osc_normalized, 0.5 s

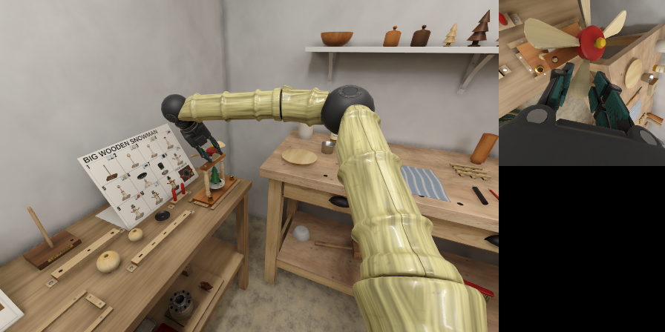R 872 -321 1052, 20 -52 -83, -13 -86 50, 38. Base. Head -31 28. Camera 128 -48 1412, 76 -45 -48, -51 -86 0

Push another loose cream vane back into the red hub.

[-0.010, 0.011, -0.035, -0.013, -0.104, -0.008, 0.00, 0.000, 0.000, 0.000, 0.000, 0.000]
